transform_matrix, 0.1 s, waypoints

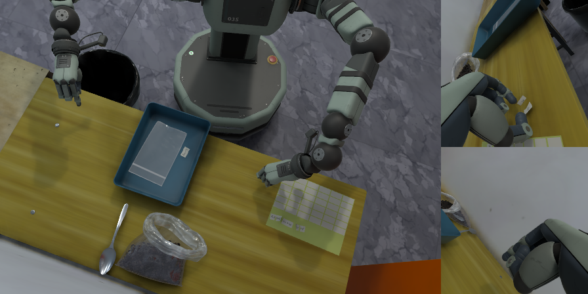R 488 -423 846, 62 13 -77, 77 6 63, 0, tips 18 37 68, 14 40 104, 5 37 62, -8 34 56. L 613 93 719, 5 0 -100, -18 98 0, 8, tips 14 -24 90, 15 -55 91, 5 -36 63, -8 -34 55. Camera 890 -102 1715, -34 5 -94, -5 100 7
right matrix: -0.135 0.775 0.618 0.488 0.989 0.065 0.134 -0.423 0.064 0.629 -0.775 0.846; gripper: 0.000; thumb: 0.018 0.037 0.068; index: 0.014 0.040 0.104; middle: 0.005 0.037 0.062; ring: -0.008 0.034 0.056
left matrix: -0.983 -0.180 0.046 0.613 -0.180 0.984 0.004 0.093 -0.046 -0.004 -0.999 0.719; gripper: 0.008; thumb: 0.014 -0.024 0.090; index: 0.015 -0.055 0.091; middle: 0.005 -0.036 0.063; ring: -0.008 -0.034 0.055

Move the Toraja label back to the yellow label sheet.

right matrix: -0.136 0.775 0.617 0.487 0.989 0.069 0.131 -0.423 0.059 0.628 -0.776 0.846; index: 0.014 0.040 0.105
left matrix: -0.982 -0.183 0.048 0.613 -0.183 0.983 0.004 0.093 -0.048 -0.004 -0.999 0.707; thumb: 0.014 -0.025 0.090; index: 0.014 -0.055 0.091; middle: 0.005 -0.036 0.062; ring: -0.008 -0.033 0.055
